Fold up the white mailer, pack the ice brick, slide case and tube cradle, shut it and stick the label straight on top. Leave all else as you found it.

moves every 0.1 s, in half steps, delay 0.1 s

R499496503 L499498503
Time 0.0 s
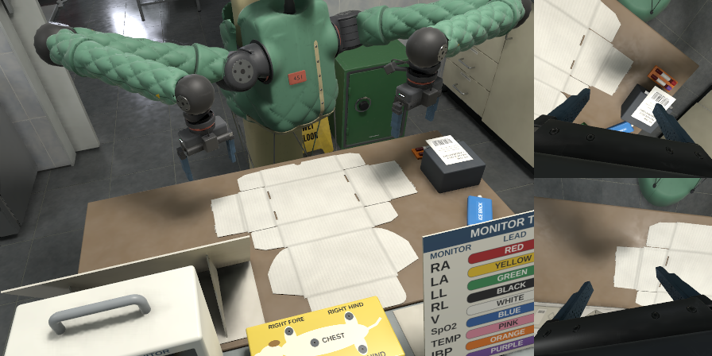C542 R450668453500600500586500552110e347607527 L581662475500600500586500552110e667625565

B499497499
B496490495
L499496503 B493481489
B489471484
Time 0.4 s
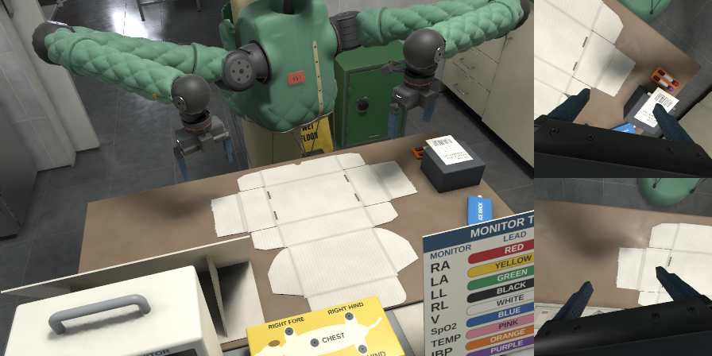C542 R446668454500600500586500551110e345608528 L577662474500600500586500551110e665625564

B485463480
B483456477
B481452474
B480449472
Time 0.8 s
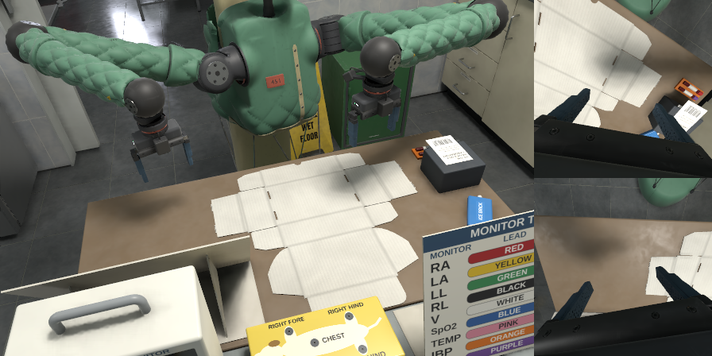C542 R418668454500600500589500545110e324608535 L550662467500600500589500546110e646625552

B479448472
B480450473
B481453474
B484458477
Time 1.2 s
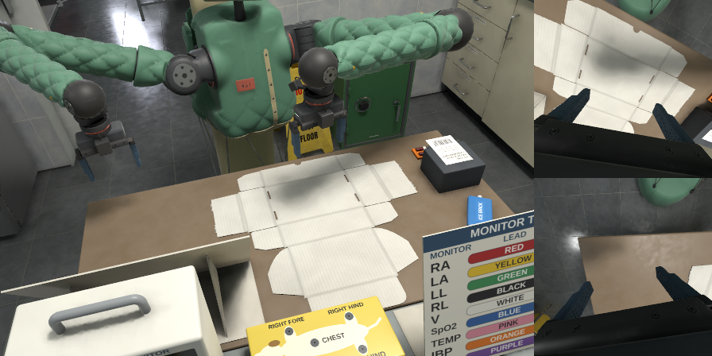C542 R382668458500600500592500538110e295608545 L515662460500600500592500538110e618625538

B487466482
B491475486
R507496503 B494485491
hold
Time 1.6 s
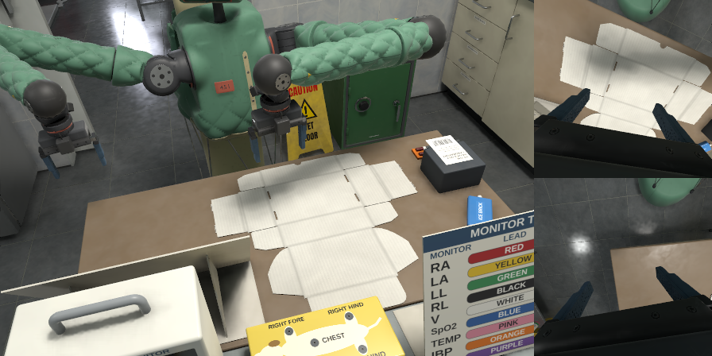C542 R360668462500600500594500534110e276607553 L493662457500600500594500534110e598625529

hold
hold
hold
hold
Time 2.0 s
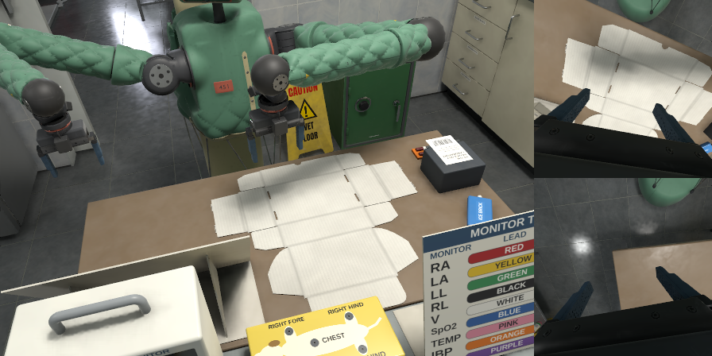C542 R360668462500600500594500533110e274607555 L493662457500600500594500534110e595625528

hold
hold
hold
R529500493500500500460e495538448 L521502499500500500460
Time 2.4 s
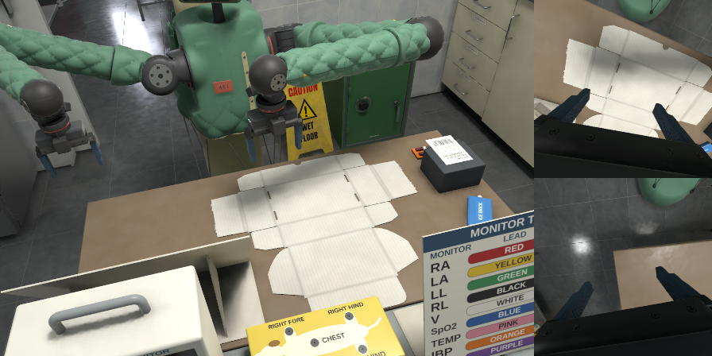C542 R360668462500600500594500533110e274608555 L492662457500600500594500534110e595625528

R554504484500502500460e502544418 L537508495500502500460
R567508478502502499460 L546512490499502503460
R571504478499502498460 L547510491499502503470
R575502480499502498480 L549508495498502501500
